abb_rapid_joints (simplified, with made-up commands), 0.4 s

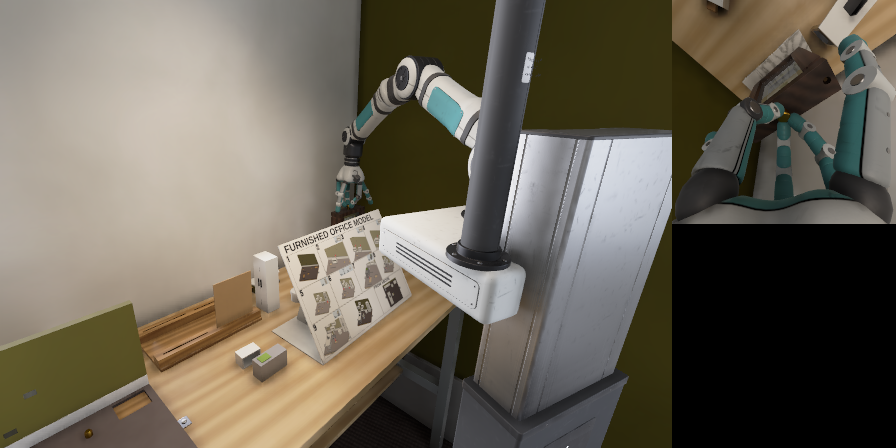R joints 2 56 65 4 59 -25, 742 -15 1023, 0 5 -100, 94 35 2, 9, tips 0 -13 146, 89 -29 145, 7 10 147, -7 10 146, -96 -31 142. Torso joints 816. Base. Camera -384 571 1387, 85 -40 -33, -42 -91 2
MoveAbsJ [2.5,55.8,65.2,3.6,59.0,-25.1], v10, fine, tool0;
g_MoveTo 9.1;
Set_thumb [0.0,-13.2,146.2];
Set_index [89.4,-29.0,144.7];
Set_middle [7.5,9.7,146.7];
Set_ring [-7.3,9.7,145.5];
Set_little [-95.9,-31.3,142.5];
Set_torso [816.3];
Set_base [0.0,0.0,0.0];

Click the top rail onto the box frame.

MoveAbsJ [2.5,57.2,64.7,3.6,58.2,-25.1], v20, fine, tool0;
g_MoveTo 5.7;
Set_thumb [1.0,11.8,129.2];
Set_index [89.2,-29.0,144.8];
Set_middle [-5.5,-11.2,129.9];
Set_ring [3.7,-7.2,132.5];
Set_little [-95.7,-31.2,142.6];
